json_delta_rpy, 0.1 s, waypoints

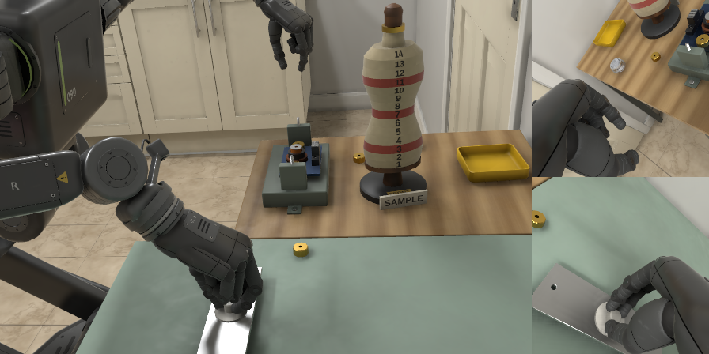R 408 -376 41, 0 1 -100, 100 -3 0, 8, tips 15 34 124, 24 56 126, 7 57 125, -10 43 56, -22 42 51. L 456 240 140, 0 0 -100, -86 51 0, 16, tips 15 -25 125, 15 -68 126, 7 -43 74, -10 -40 66, -21 -39 59. Base. Camera 560 -923 518, -14 87 -48, 99 10 -10

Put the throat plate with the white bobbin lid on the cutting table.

{"right": {"position": {"x": -0.3, "y": -1.1, "z": -13.1}, "rotation": {"roll": -0.1, "pitch": 0.0, "yaw": -0.1}, "grip": 0.00, "thumb": {"thumb_x": 0.0, "thumb_y": 3.0, "thumb_z": -1.0}, "index": {"index_x": 0.0, "index_y": -1.0, "index_z": -1.0}, "middle": {"middle_x": 0.0, "middle_y": -2.0, "middle_z": -1.0}, "ring": {"ring_x": 0.7, "ring_y": -0.5, "ring_z": 0.0}, "little": {"little_x": 0.8, "little_y": -0.9, "little_z": 1.0}}, "left": {"position": {"x": 0.5, "y": 1.4, "z": -0.7}, "rotation": {"roll": -0.4, "pitch": 0.0, "yaw": 0.7}, "grip": 0.17, "thumb": {"thumb_x": -0.1, "thumb_y": -0.1, "thumb_z": 0.0}, "index": {"index_x": -0.1, "index_y": 0.3, "index_z": 0.0}, "middle": {"middle_x": 0.0, "middle_y": 0.1, "middle_z": -0.7}, "little": {"little_x": -0.6, "little_y": -0.1, "little_z": -0.4}}, "base": {"forward": 0.1, "left": -0.2, "turn_left": 0.0}}
